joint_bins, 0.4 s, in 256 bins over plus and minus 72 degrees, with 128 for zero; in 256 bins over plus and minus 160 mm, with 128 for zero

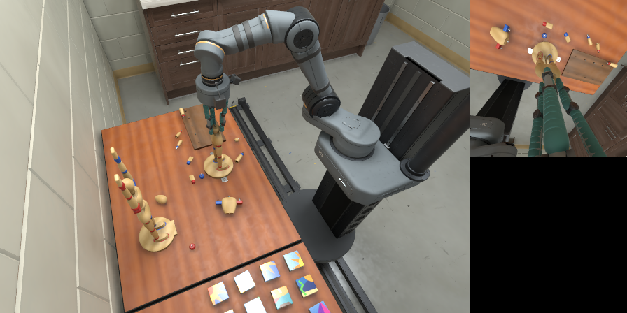R joints 64 -52 20 86 -25 87 -98, 490 -218 240, 1 0 -100, 87 -50 1, 29. Torso joints 691. Base. Camera 668 411 920, -23 -56 -79, -93 37 0

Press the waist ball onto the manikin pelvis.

128 128 128 129 129 126 129 1 128 128 128 128
